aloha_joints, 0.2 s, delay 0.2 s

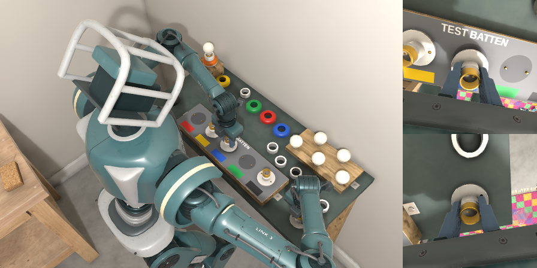R joints 87 80 -115 121 -106 67 -135, 330 -354 25, 0 0 -100, 0 -100 0, 28. L joints 86 16 -102 110 -98 79 -84, 343 -1 72, 0 0 -100, 0 -100 0, 28. Torso joints 392. Base. Camera -130 -609 1195, 30 50 -81, 76 -64 -11
[1.500, 0.272, -1.788, 1.922, -1.719, 1.373, -1.465, 0.25, 1.525, 1.401, -2.009, 2.119, -1.851, 1.167, -2.365, 0.25, 0.392, 0.000, 0.000, 0.000]

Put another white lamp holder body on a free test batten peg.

[1.486, 0.274, -1.802, 1.903, -1.735, 1.359, -1.482, 0.20, 1.525, 1.402, -2.009, 2.119, -1.851, 1.167, -2.365, 0.20, 0.392, 0.000, 0.000, 0.000]
